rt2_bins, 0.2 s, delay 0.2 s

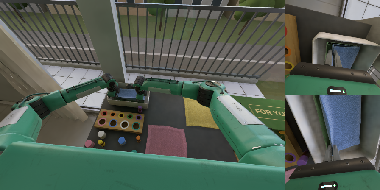R 609 62 48, 14 0 -99, 99 -5 14, 6. L 616 261 47, 13 -1 -99, 99 -5 13, 6. Base. Head 5 52. Camera 131 8 721, 61 5 -79, 9 -100 0

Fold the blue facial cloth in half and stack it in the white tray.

0 128 128 127 128 128 128 238 128 128 128 128 128 128 237 128 128 128 128 128
